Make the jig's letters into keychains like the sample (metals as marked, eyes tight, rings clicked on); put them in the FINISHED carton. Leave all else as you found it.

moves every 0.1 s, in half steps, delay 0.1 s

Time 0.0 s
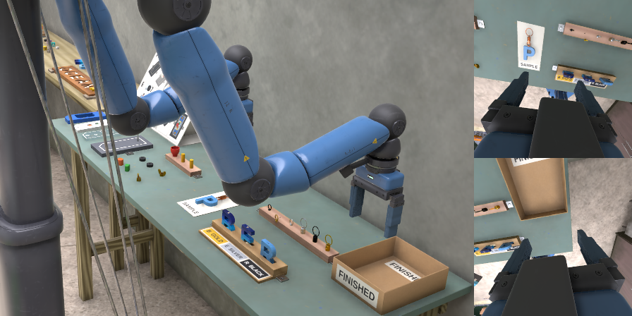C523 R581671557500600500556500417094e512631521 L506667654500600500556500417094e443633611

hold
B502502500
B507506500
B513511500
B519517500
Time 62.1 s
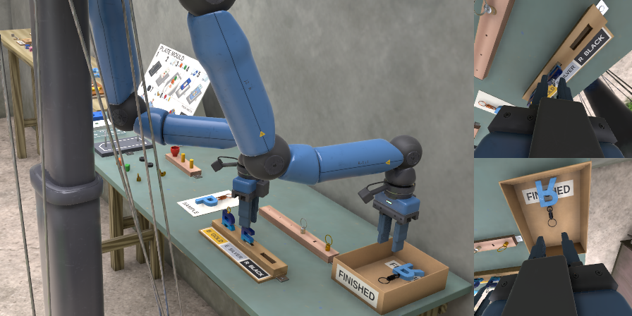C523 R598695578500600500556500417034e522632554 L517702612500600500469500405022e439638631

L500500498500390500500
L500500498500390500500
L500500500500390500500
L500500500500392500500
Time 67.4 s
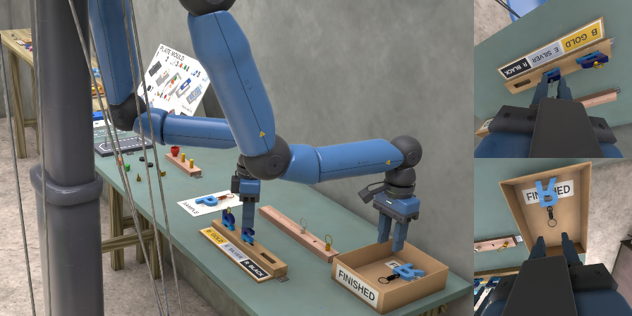C523 R598695578500600500556500417034e522632554 L517703612500600500496500600022e439638631

L500500500500394500500
L500500500500390500500
L500500500500390500500
L500500500500390500500
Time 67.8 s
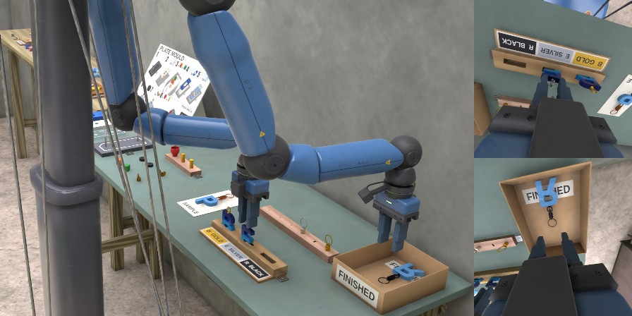C523 R598695578500600500556500417034e522632554 L517703612500600500419500559022e439638631

L500500500500390500500
L500498500500390500500
L498498500500390500500
L498500500500392500500
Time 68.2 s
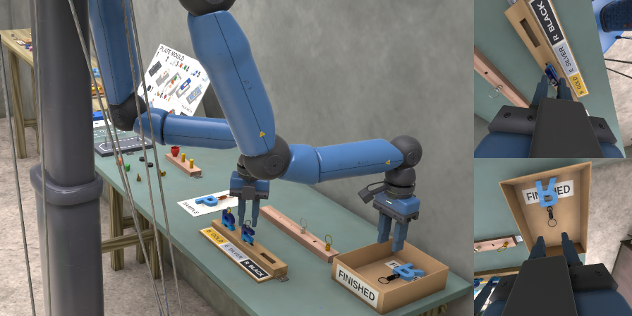C523 R598695578500600500556500417034e522632554 L517702612500600500401500489022e439638631

L500500500500392500500
L500500500500390500500
L500500500500390500500
L500500500500390500500
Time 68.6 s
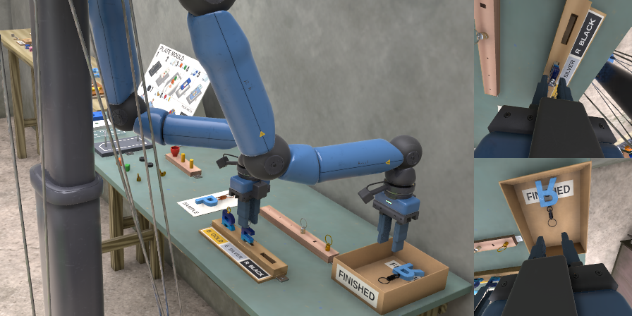C523 R598695578500600500556500417034e522632554 L516703612500600500450500413022e439638631

L500498498500390500500
L500500500500390500500
L500500500500392500500
L500500500498390500500
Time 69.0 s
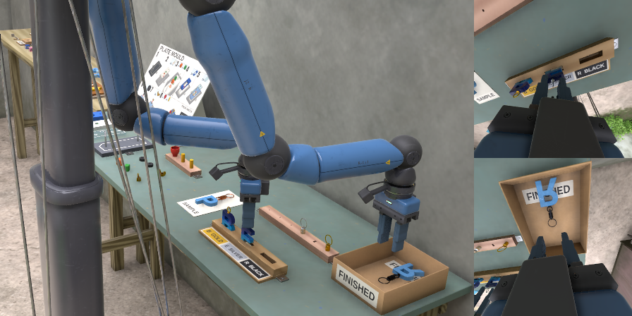C523 R598695578500600500556500417034e522632554 L517703612500600500531500405022e439638631

L498498500500390500500
L498500500500390500500
L500500500500390498500
L500500500500390500500
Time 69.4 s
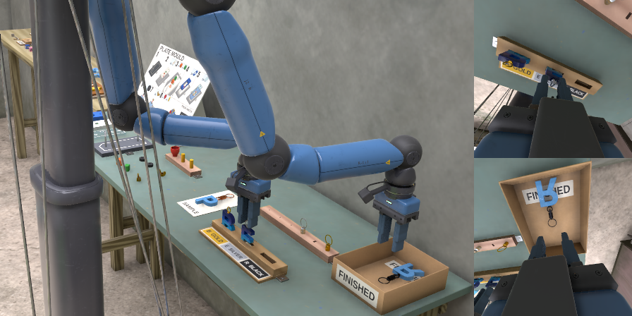C523 R598695578500600500556500417034e522632554 L516703612500600500587500450022e439638631

L500498500500392500500
L500498500500390500500
L500500500500390500500
L500500500500390500478
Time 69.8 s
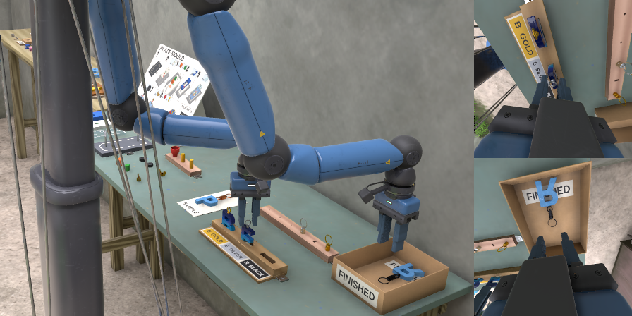C523 R598695578500600500556500417034e522632554 L517702612500600500595500531022e439638631

L500500500500390500500
L500500500500398500500
L500500500500438500500
L500500500500478500500
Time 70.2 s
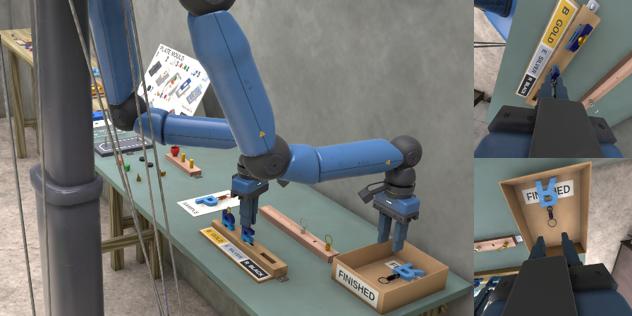C523 R598695578500600500556500417034e522632554 L517703612500600500545500589002e439638631

hold
hold
hold
hold
L498500500500518498500
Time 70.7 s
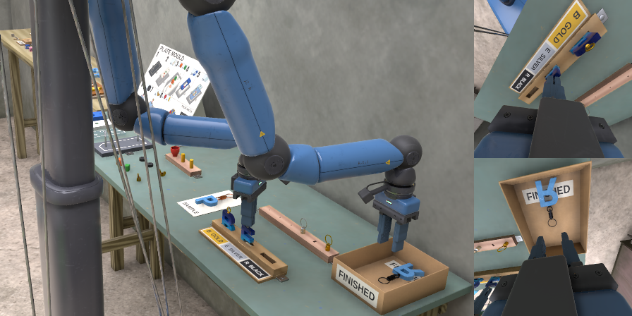C523 R598695578500600500556500417034e522632554 L517703612500600500543500590002e439638631

L498502500500538498500
L500502500500568500500
L500502500500594502500
L500502500500604500500
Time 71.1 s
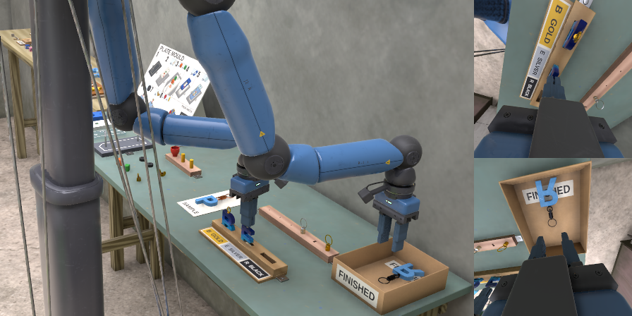C523 R598695578500600500556500417034e522632554 L517703612500600500586500551002e439638631

L500502500500606500500
L500502500500606500500
L500502500500606500500
L500502500500606500500
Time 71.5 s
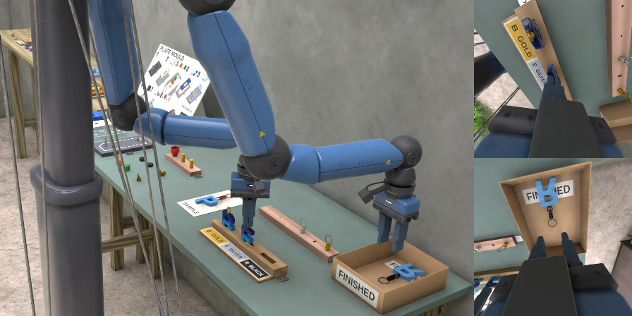C523 R598695578500600500556500417034e522632554 L517703612500600500596500472002e439638631

L500502500500608500500
L500502500500608500500
L500502500500606500500
L500502500500606500500
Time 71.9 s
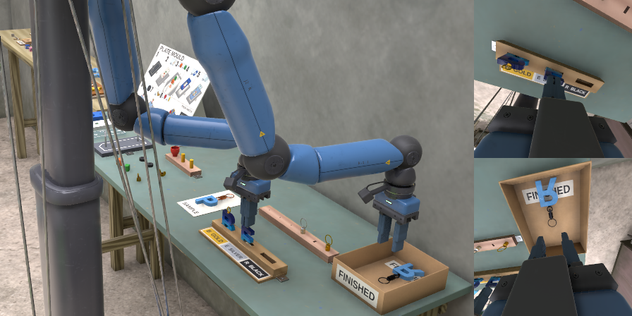C523 R598695578500600500556500417034e522632554 L517703611500600500554500416002e439638631

L500502500500608500500
L500502500500608500500
L500502500500606500500
L500502500500606500500
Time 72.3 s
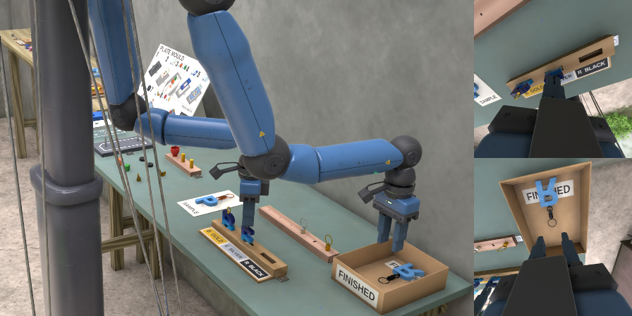C523 R598695578500600500556500417034e522632554 L517703611499600500476500403002e440638631

L500500500498606500500
L500500500498606500500
L500502500500608498500
L500502500500608498500
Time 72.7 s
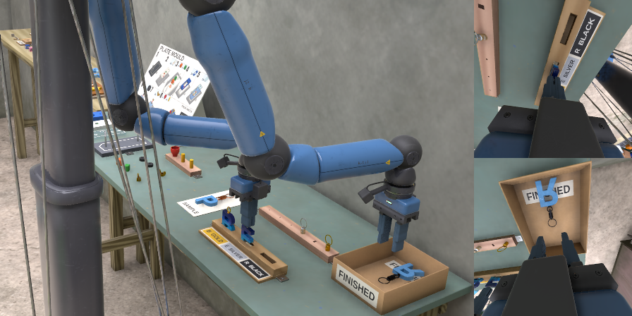C523 R598695578500600500556500417034e522632554 L517703612500600500413500451002e439638631

L500500500500606500500
L500500500500606500500
L500500500500606500500
L500500500500608500500
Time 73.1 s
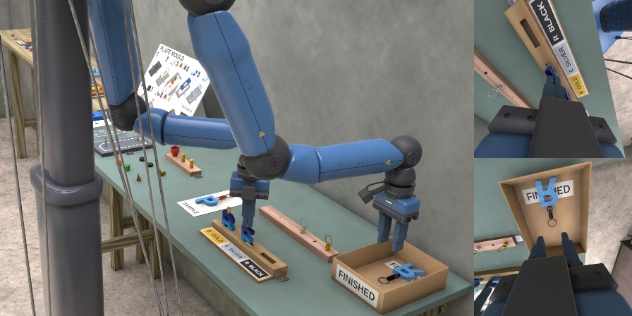C523 R598695578500600500556500417034e522632554 L517703612500600500405500530002e439638631

L500500500500608500500
L500500500500606500500
L500500500500606500520
L500500500500606500500
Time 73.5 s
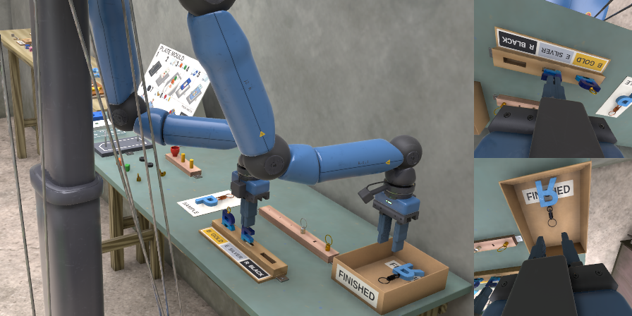C523 R598695578500600500556500417034e522632554 L517703612500600500457500590002e439638631

L500500500500600500500
L500500500500562500500
L498500500500514500500
L498498500500456500500
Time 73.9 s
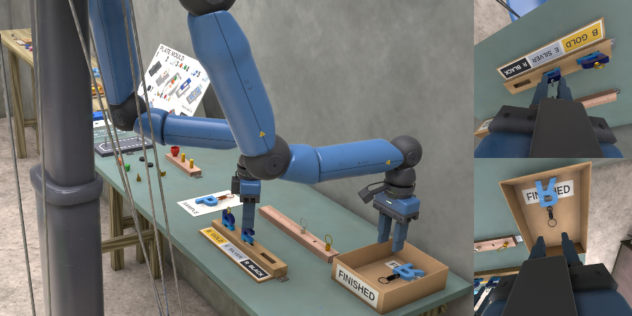C523 R598695578500600500556500417034e522632554 L517703612500600500501500600022e439638631

L500498500500412500500
L500500500500394500500
L500500500500390500500
L500500500500390500500
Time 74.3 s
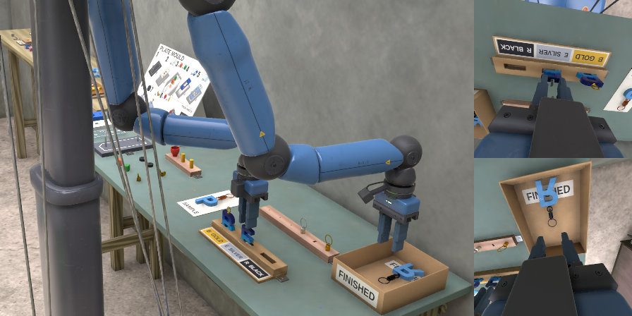C523 R598695578500600500556500417034e522632554 L516703612500600500433500574022e439638631

L500500500500390500500
L500500500500390500500
L500500500500390500500
L500498500500390500500
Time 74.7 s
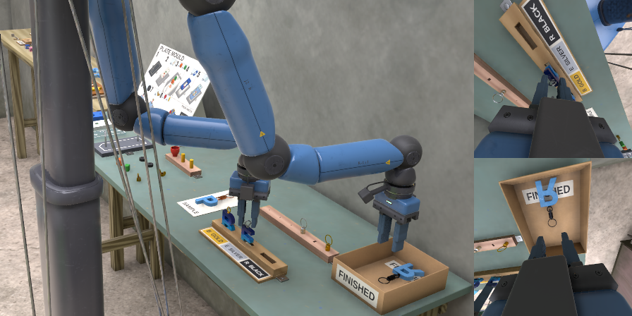C523 R598695578500600500556500417034e522632554 L517703612500600500400500500022e439638631

L500498500500390500500
L500500500500392500500
L498500500500392500500
L498500500500390500500
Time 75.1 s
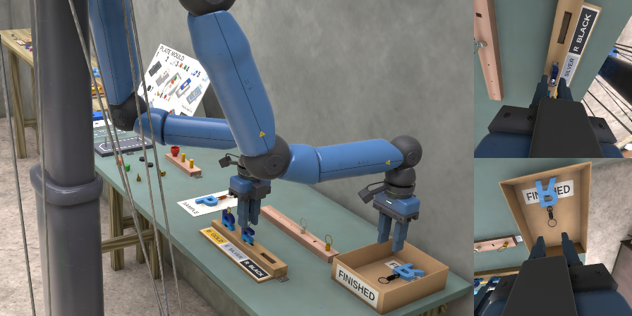C523 R598695578500600500556500417034e522632554 L517703612500600500433500426022e439638631

L500500500500390500500
L500500500500390500500
L500498500500392500500
L500500500500392500500
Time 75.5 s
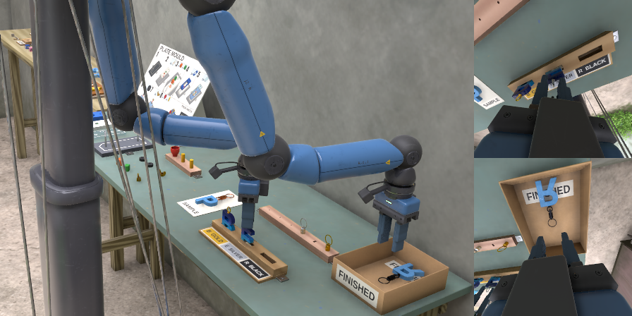C523 R598695578500600500556500417034e522632554 L517703612500600500521500402022e439638631

L500500500500390500500
L500500500500390500500
L500498500500390500500
L500498500500390500500
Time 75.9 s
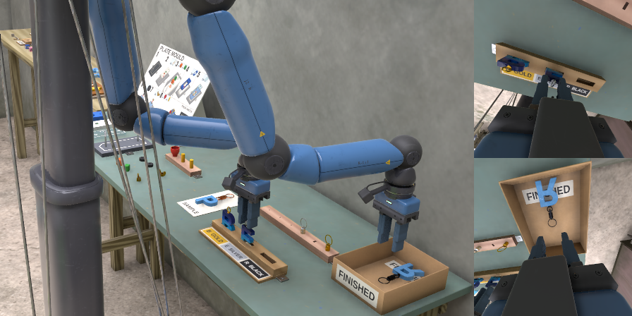C523 R598695578500600500556500417034e522632554 L517703612500600500581500441022e439638631

L500500500500390500500
L500500500500390500500
L500500500500392500500
L498500498500392498500
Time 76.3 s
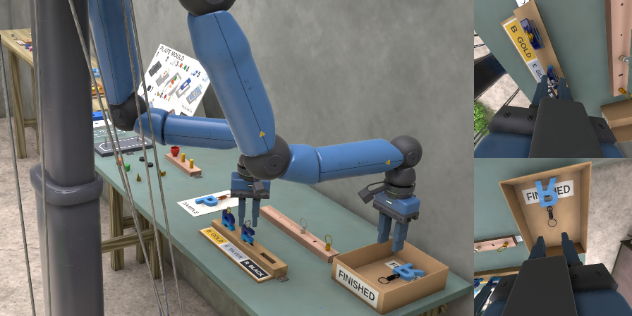C523 R598695578500600500556500417034e522632554 L517703612500600500598500521022e439638631

L498500500500390498478
L500498500500390500500
L500498500500398500500
L500500500500436500500
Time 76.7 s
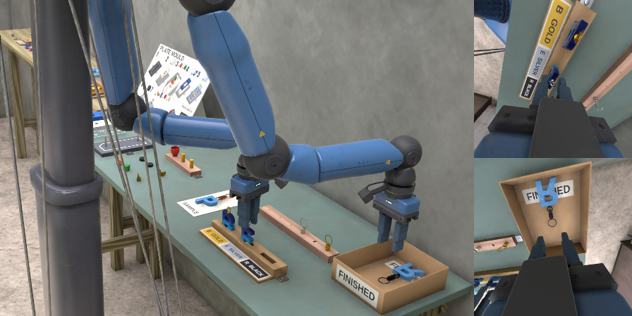C523 R598695578500600500556500417034e522632554 L516703612500600500547500588020e439638631

hold
hold
L500500500500500500500
hold
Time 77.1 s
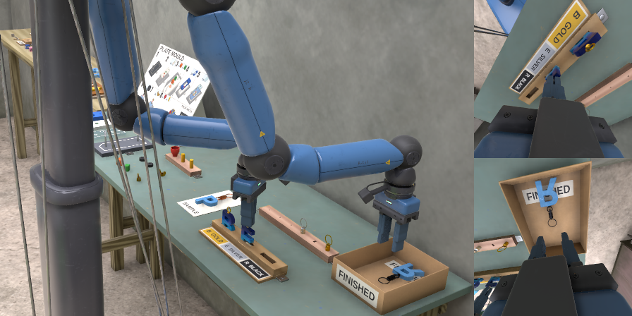C523 R598695578500600500556500417034e522632554 L517703612500600500543500590002e439638631

hold
L500500500500518500500
L500502500500538500500
L500502500500566500500
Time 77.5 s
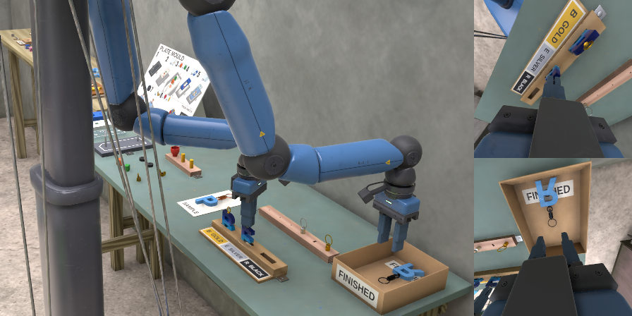C523 R598695578500600500556500417034e522632554 L517703612500600500555500583002e439638631

L500502500500594500500
L500502500500606500500
L500502500500606500500
L500502500500606500500
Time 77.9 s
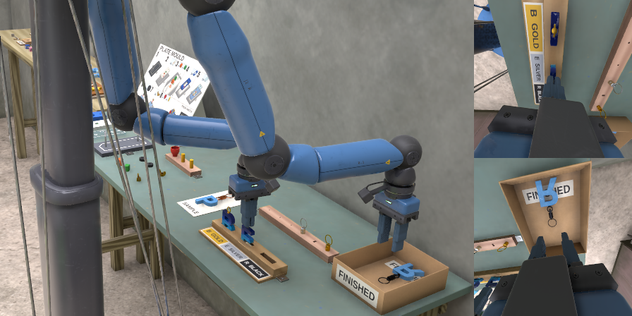C523 R598695578500600500556500417034e522632554 L517703612500600500599500513002e439638631

L500502500500608500500
L498502500500608500500
L498502500500608500500
L498502500500608500500
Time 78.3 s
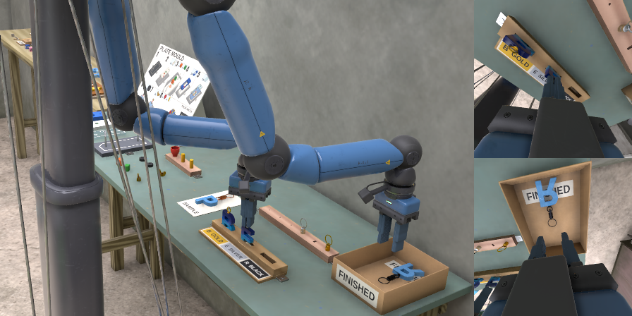C523 R598695578500600500556500417034e522632554 L517703612500600500577500437002e439638631

L498502500500608500500
L498502500500608500500
L500502500500608500500
L500502500500608500500
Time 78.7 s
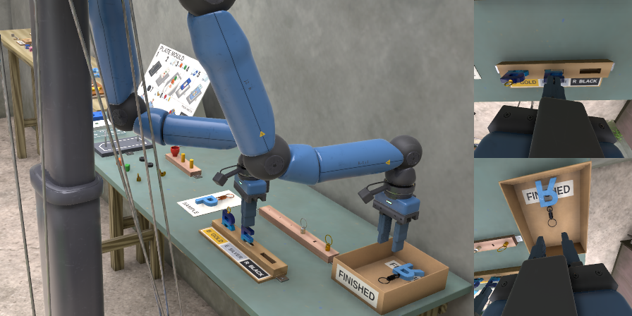C523 R598695578500600500556500417034e522632554 L517703612500600500507500400002e439638631

L498502500500606500500
L498502500500608500500
L500502500500608500500
L500502500500608500500
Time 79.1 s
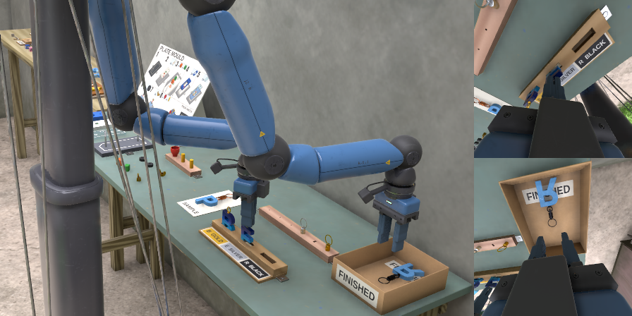C523 R598695578500600500556500417034e522632554 L517703612500600500432500427002e439638631

L498502500500608500500
L498502500500608500500
L500502500500606500500
L500502500500606500500
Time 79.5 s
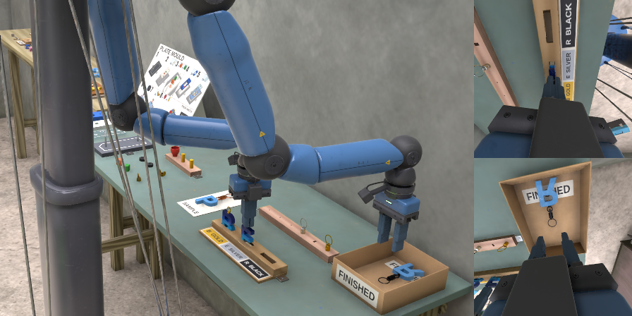C523 R598695578500600500556500417034e522632554 L517703611500600500401500489002e439638631

L500502500500608500500
L500502500500608500500
L500502500500606500500
L500500500500606500500
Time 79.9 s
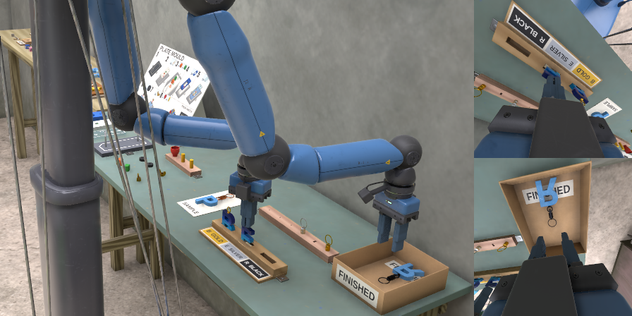C523 R598695578500600500556500417034e522632554 L517703611500600500424499565002e440638631

L500500500500608500520
L500500500500608500500
L500500500498598500500
L500500500498560500500
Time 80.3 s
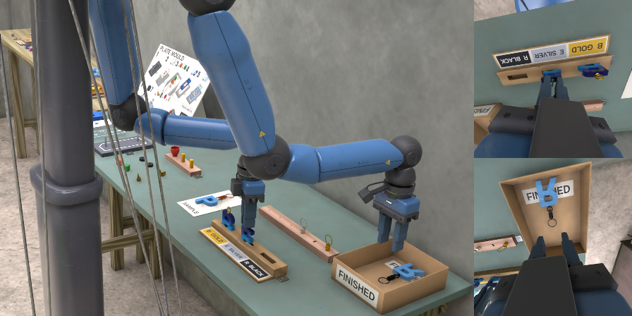C523 R598695578500600500556500417034e522632554 L517703611500600500499500600022e439638631

L500500500500514498500
L500500500500458498500
L498498500500412500500
L500498500500394500500
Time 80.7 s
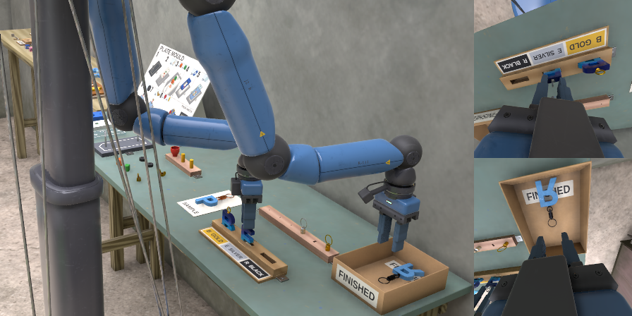C523 R598695578500600500556500417034e522632554 L516703611500600500469500595022e439638631

L500500500500390500500
L500500500500390500500
L500500500500390500500
L500500500500390500500
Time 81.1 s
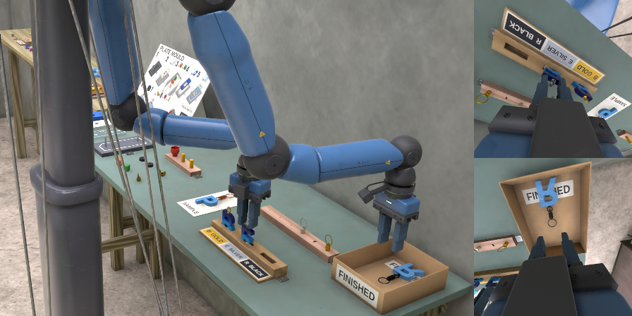C523 R598695578500600500556500417034e522632554 L517703612500600500408500540022e439638631

L500500500500390500500
L500500500500390500500
L500498500500392500500
L500498500500392500500
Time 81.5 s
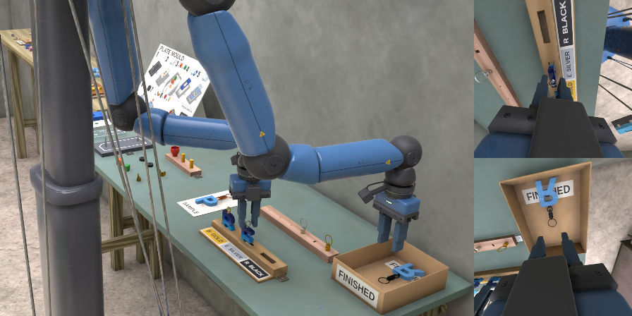C523 R598695578500600500556500417034e522632554 L517703612500600500409500459022e439638631

L500500500500390500500
L498500500500390500500
L498500500500390500500
L500500500500390500500
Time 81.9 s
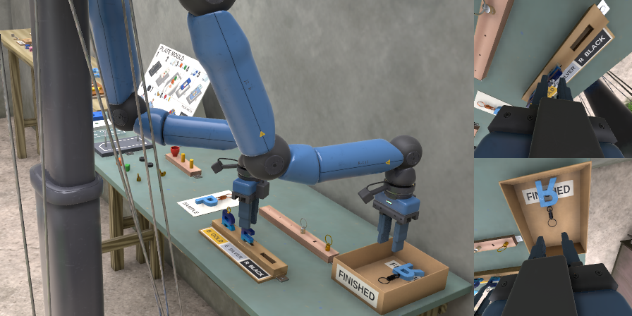C523 R598695578500600500556500417034e522632554 L516703612500600500480500402022e439638631

L500500500500390500500
L500498500500392500500
L500500500500390500500
L500500500500390498500
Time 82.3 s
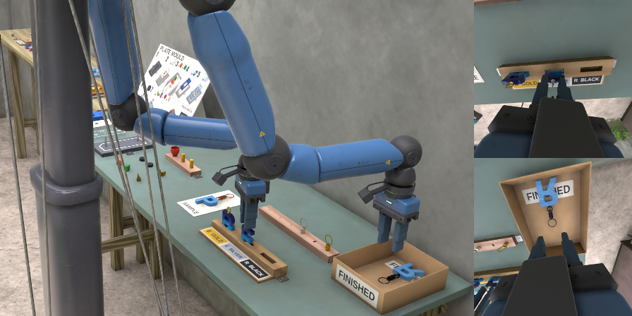C523 R598695578500600500556500417034e522632554 L517703612500600500559500419022e440638631

L500500500500392498500
L498498500498390500500
L500498500498390500500
L500500500500390500500
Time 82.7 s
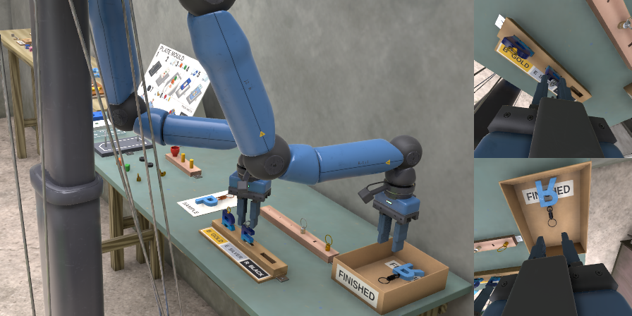C523 R598695578500600500556500417034e522632554 L517703612500600500600500490022e439638631

L500500500500390500500
L500500500500392500500
L500500500500390500478
L500500500500390500500
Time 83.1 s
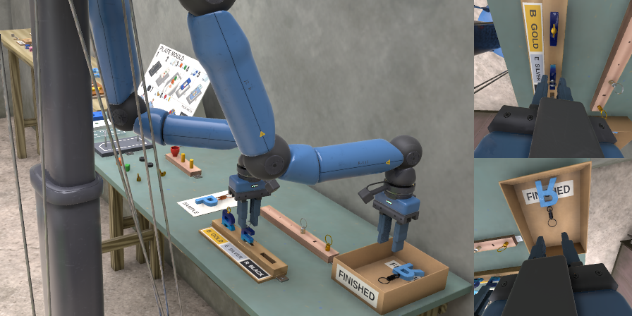C523 R598695578500600500556500417034e522632554 L517703612500600500581500559022e439638631

L500500500500398500500
L500500500500438500500
L500498500500478500500
hold
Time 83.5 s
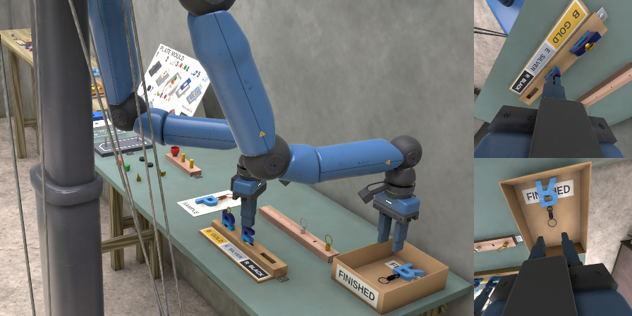C523 R598695578500600500556500417034e522632554 L517703612500600500543500590002e439638631

hold
hold
hold
L500500500500544500500
L500500500500588500500
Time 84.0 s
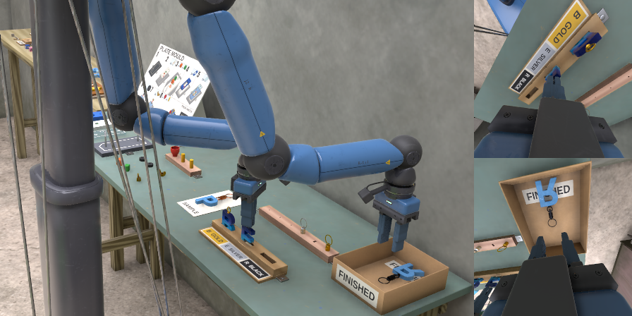C523 R598695578500600500556500417034e522632554 L517703612500600500555500584002e439638631

L500500500500600500500
L498500500500602500500
L498500500500602500500
L500498500500600500500
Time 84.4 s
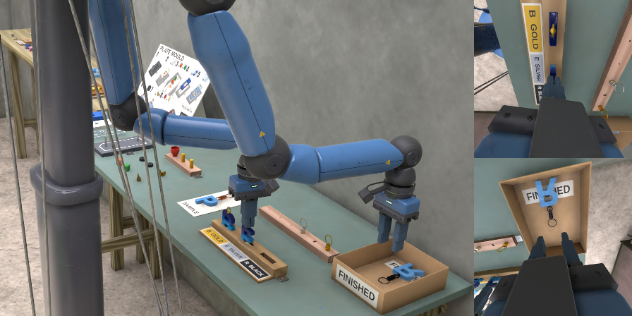C523 R598695578500600500556500417034e522632554 L517703612500600500598500521002e439638631

L500498500500600500500
L500500500500602500500
L500500500500602500500
L500500500500602500500
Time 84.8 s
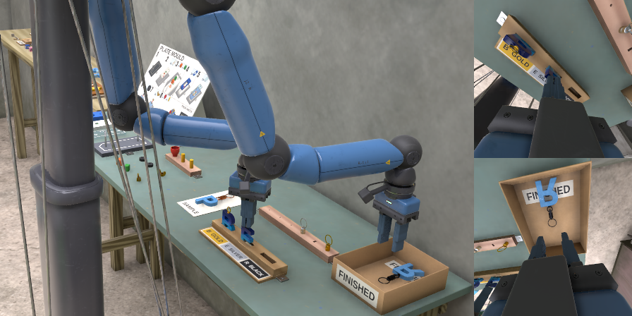C523 R598695578500600500556500417034e522632554 L517703612500600500579500439002e439638631

L500498500500602500500
L500498500500602500500
L500500500500602500500
L500500500500602500500
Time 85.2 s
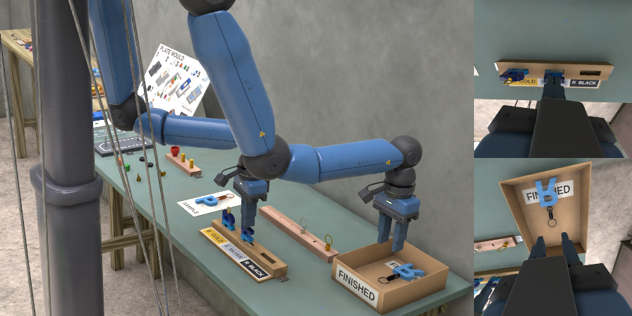C523 R598695578500600500556500417034e522632554 L517703612500600500514500401002e439638631

L500500500500602500500
L500498500500602500500
L500498500500602500500
L500500500500598500500
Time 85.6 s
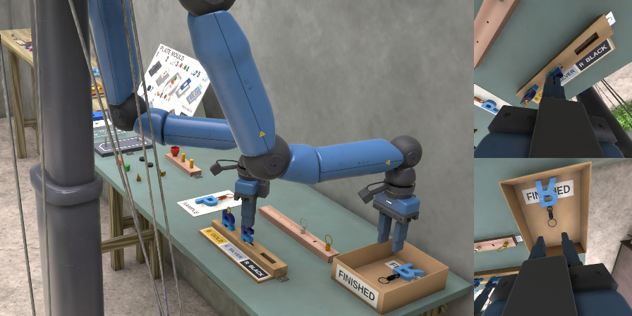C523 R598695578500600500556500417034e522632554 L517703612500600500448500415002e439638631

L500500500500582500500
L498500500500562500500
L498500500500546498500
L500502500500536500500
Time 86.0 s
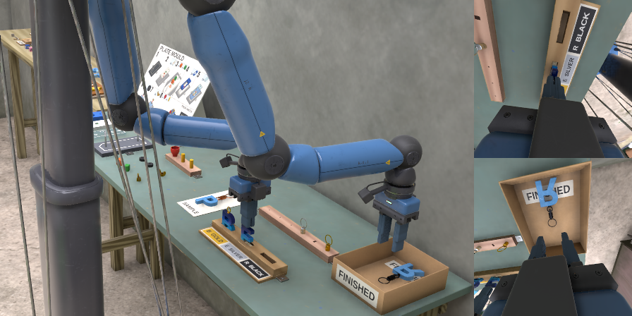C523 R598695578500600500556500417034e522632554 L517703612500600500414500450002e439638631

L500502500500522500500
hold
hold
L500502500500504500511
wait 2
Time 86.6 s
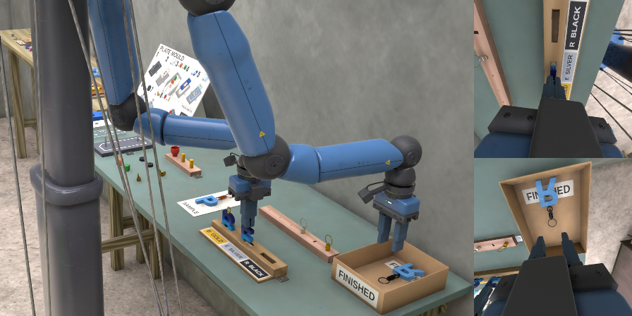C523 R598695578500600500556500417034e522632554 L517703612500600500410500457003e439638631

L500502500500502500500
hold
hold
R498500502500500500506 L500496500
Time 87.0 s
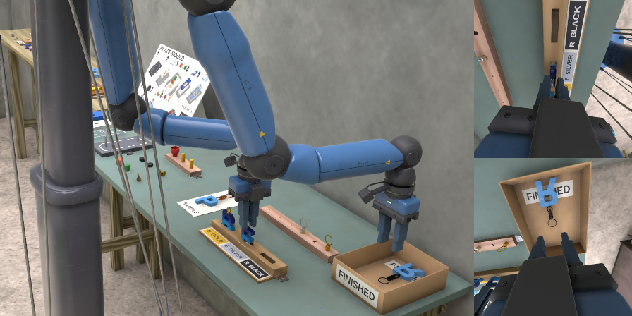C523 R598695578500600500556500417034e522632554 L517703612500600500409500458014e439638631

R491502507 L500486500
R480504516 L498478500
R463506535 L495472508
R447510551 L490472517500500500526
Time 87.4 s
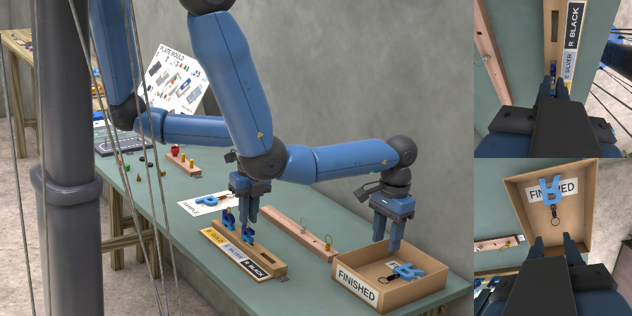C523 R592696584500600500556500417040e518633555 L516698613500600500409500458014e438638631

R432514562 L481480532
R425514570500502500500 L469488551
R428514568 L459492571
R434514562 L452494586
